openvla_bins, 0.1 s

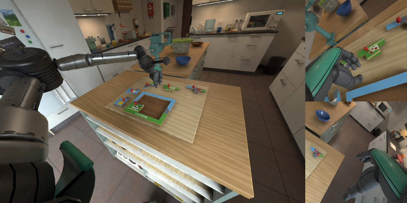R 305 -265 159, 9 77 63, 50 -58 64, 96, tips 15 -12 123, 21 106 124, 4 106 125, -13 107 122, -28 104 102. L 30 -103 612, 10 78 62, -39 61 -69, 19, tips 15 -30 124, 23 -64 125, 6 -64 125, -10 -40 65, -22 -39 59. Base. Head 31 30. Camera 380, -9 -78 -62

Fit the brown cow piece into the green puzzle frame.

128 128 128 128 128 128 255 128 128 128 128 128 128 128 128 128 128 128 128 128 128 128 141 120 137 128 119 122 51 128 128 128 128 128 128 128 128 128 128 128 128 128 128 128 128 128 128 128 128
